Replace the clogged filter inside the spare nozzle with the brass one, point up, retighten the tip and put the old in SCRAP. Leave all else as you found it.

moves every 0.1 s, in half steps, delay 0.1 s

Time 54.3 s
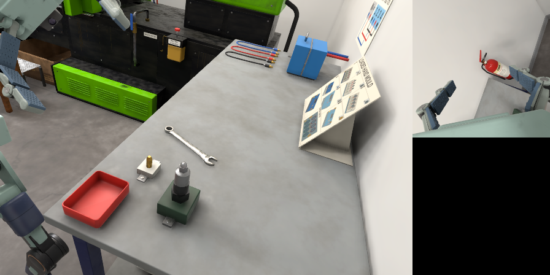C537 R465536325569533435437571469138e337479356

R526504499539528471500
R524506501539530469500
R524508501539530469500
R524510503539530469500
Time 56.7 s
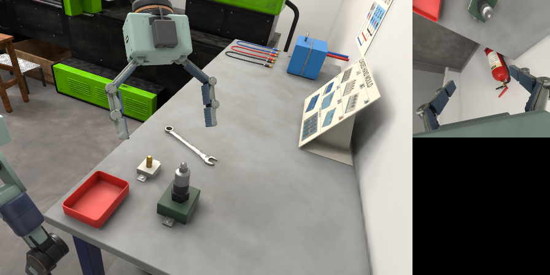C537 R494566338524581446593497537138e392487367

R515536525529546485500
R515534523529546485500
R513534522528546487500
R513534522526548489500
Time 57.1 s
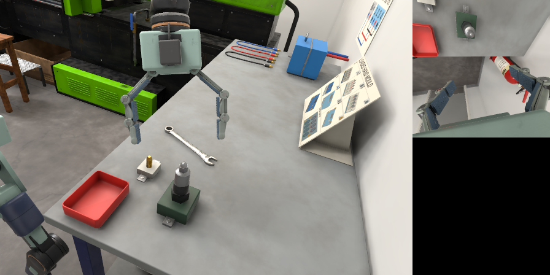C537 R497574343517589457598481500138e400491369

R515532525526550491500
R513532526526550491500
R513530526526550493500
R513528526526550495500
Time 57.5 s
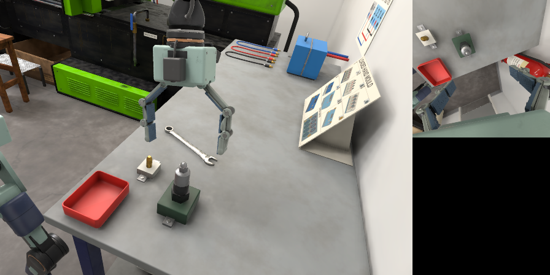C537 R500581349509595471589479459138e407496368

R513528526526550497500
R513526524524550497500
R513524524524550499500
R513522524524550501500
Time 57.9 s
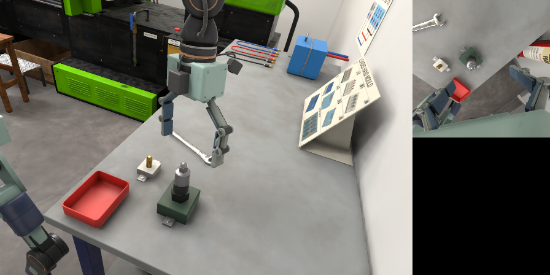C537 R503587354503599487565488425138e414502367

R511518520520542503500
R507512514514530503500
R504506508508516500500
hold
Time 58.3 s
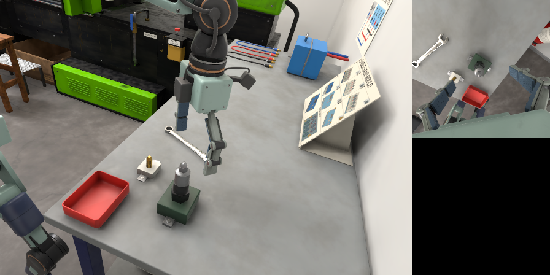C537 R505590358500600500541500409138e419507365

R500500500
hold
R500502500500500500460
R492516500500500500460
R484536501500500500460
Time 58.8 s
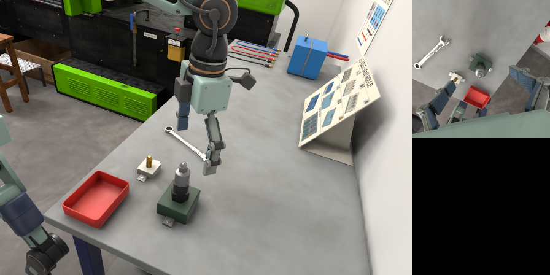C537 R505591358500600500541500409137e419507365

R480558501500500500460
R482574501500500500460
R490570500500500500460
R496554500500500500464
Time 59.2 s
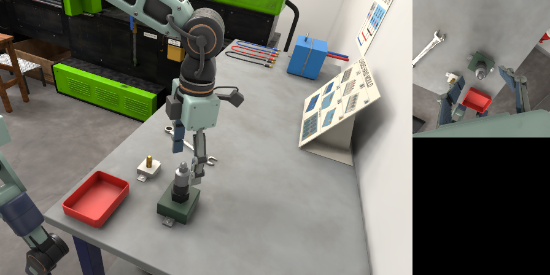C537 R502602359500600500541500409090e419506365

R500532500
hold
hold
hold
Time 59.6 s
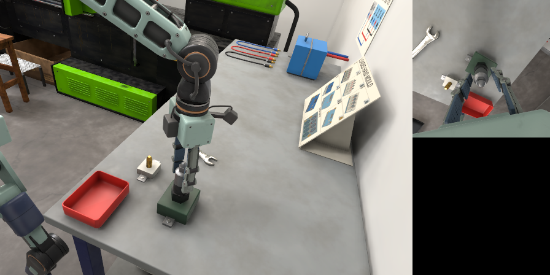C537 R501610359500600500541500409054e420508366

R500500500500500500460
R500500500500500500460
R500500500500500500460
R500500500500500500463
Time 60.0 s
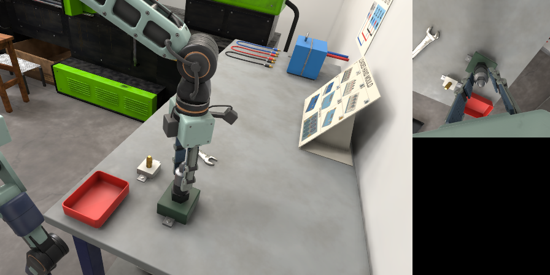C537 R501610359500600500541500409037e420508366

hold
hold
hold
R500500500500492500500
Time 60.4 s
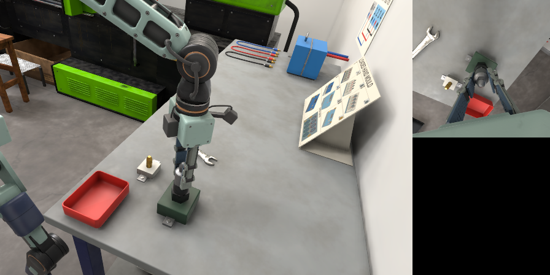C537 R501610359500600500541500409034e420508366

R500500500500478500500
R500500500500456500500
R500500500500436500500
R500500500500416500500
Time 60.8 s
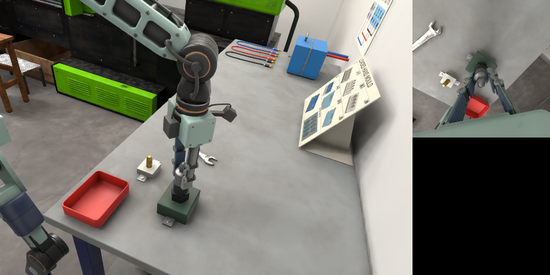C537 R501610359500600500554500416034e420508365

R500500500500400500500
R500500500500394500500
R500500500500394500500
R500500500500392500500
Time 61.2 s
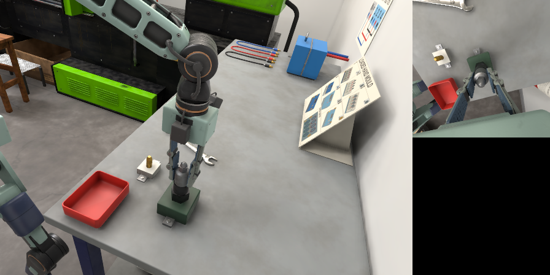C537 R501610359500600500595500470034e420508360

R500500500502394500500e499500466
R500500500502394500500
R500500500502394500500
R500498500502394500500
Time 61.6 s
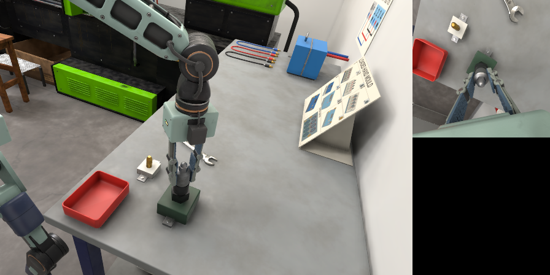C537 R501610359500600499587500549034e420508354

R500498500502392500500
R500498500502392500500
R502498500502394500500
R502498500502394500500
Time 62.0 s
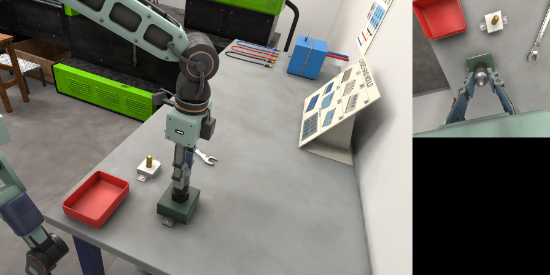C537 R501610359500600499525500597034e420508348

R502498500502392500500e503514466
R502498500500394500500
R502498500500394500500
R502498500500394500500
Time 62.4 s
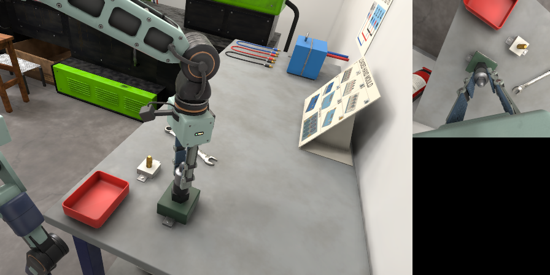C537 R501610359500600500448501585034e420511342

R502498500500394500500
R502498500500394500500
R502498500500392500500
R500498502500394500500e505520472
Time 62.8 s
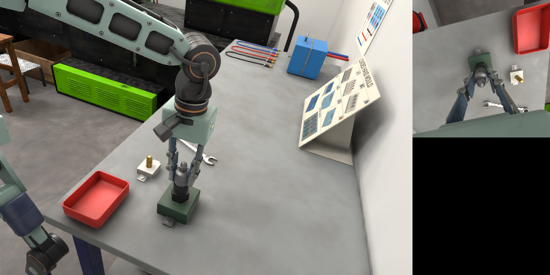C537 R501610359500600500402500521034e421513337

R500498502500394500500
R500498500500394500500
R500498500500392500500
R500498500500392500500
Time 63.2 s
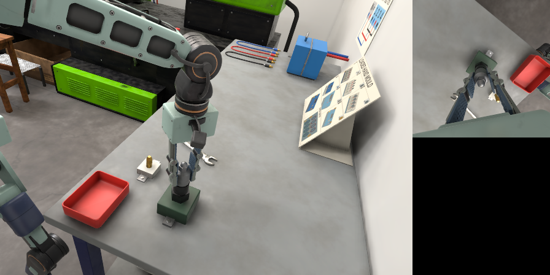C537 R501610359500600500417500445034e421517331

R500498500500392500500
R500498500500392500500
R500498500500394500500e505524476
R500498500500406500500
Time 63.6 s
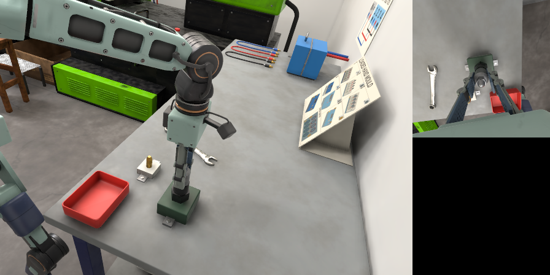C537 R501610359500600500483500401034e422521327

R500498500500428500500e505524480
R500498500500454500500e505524480
hold
hold
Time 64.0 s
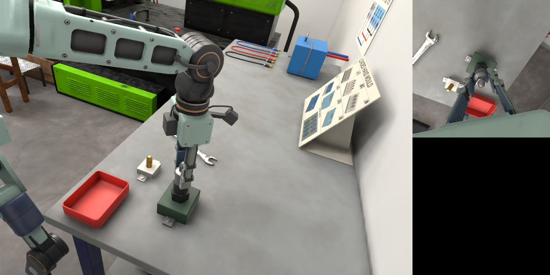C537 R501610359500600500537500407034e423526322

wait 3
R500496500
hold
hold
R500496500500500500512
hold
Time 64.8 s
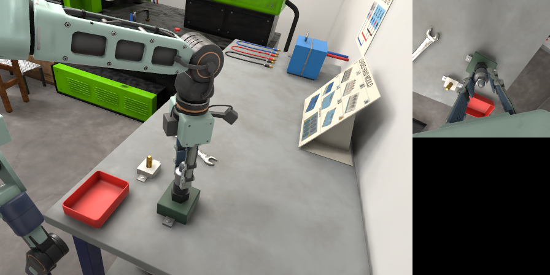C537 R501610359500600500538500408034e423527322

hold
hold
R500502500500504500500
R500502500500526500500
